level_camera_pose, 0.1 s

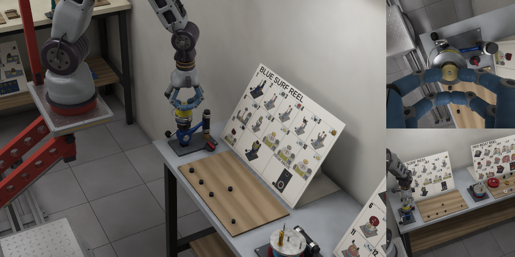R -16 936 1453, 0 100 0, 98 0 22, 19, tips 19 -18 131, 18 17 131, -18 6 129, -18 -6 129. Base. Camera 1105, 1 58 82, 100 -1 0
R496734613500600500598500522019t500500500i500500500m500500500r500500500 B500500500

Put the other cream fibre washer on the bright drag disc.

R496735613500600500598500522005t500508496i500489495m500493496r500507496
